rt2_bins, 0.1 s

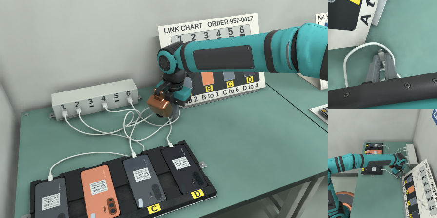R 617 299 834, 0 -1 -100, -77 -64 0, 11. Camera -71 547 1433, 75 -23 -62, -30 -96 0

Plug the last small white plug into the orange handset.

0 128 129 138 128 128 128 255
